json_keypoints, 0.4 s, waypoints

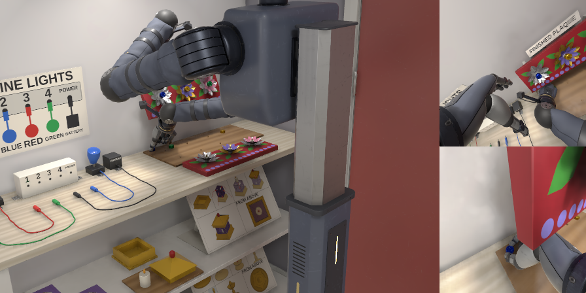R 702 -70 23, 37 28 -88, 60 -80 0, 7, tips 15 29 124, 16 60 126, 6 44 72, -10 40 63, -21 39 57. L 590 -17 314, 0 0 -100, -100 0 0, 96, tips 15 12 123, 21 -106 124, 4 -106 125, -13 -107 122, -28 -104 102. Base. Camera -789 971 683, 69 -64 -35, -69 -73 -2
{"right": {"points": [657.6, -103.5, 129.4, 694.3, -59.0, 23.2, 710.7, -81.1, 23.2], "thumb": [15.3, 29.4, 124.4], "index": [15.5, 60.0, 125.8], "middle": [6.3, 43.7, 71.8], "ring": [-9.8, 39.9, 63.2], "little": [-20.9, 39.4, 57.1]}, "left": {"points": [590.5, -16.8, 434.2, 532.4, -16.8, 314.2, 648.4, -16.8, 314.2], "thumb": [15.0, 12.0, 123.1], "index": [21.1, -105.6, 124.2], "middle": [4.0, -106.2, 125.3], "ring": [-12.6, -106.9, 121.5], "little": [-28.1, -104.4, 102.2]}, "base": [0.0, 0.0, 0.000]}

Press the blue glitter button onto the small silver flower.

{"right": {"points": [625.1, -103.5, 154.4, 664.0, -62.1, 48.2, 675.9, -78.1, 48.2], "thumb": [15.3, 35.4, 123.4], "index": [16.5, 54.0, 124.8], "middle": [6.4, 43.9, 66.8], "ring": [-9.7, 41.0, 59.5], "little": [-20.9, 39.9, 54.3]}, "left": {"points": [590.5, -17.1, 434.3, 532.4, -17.1, 314.3, 648.4, -17.1, 314.3]}, "base": [0.0, 0.0, -0.001]}
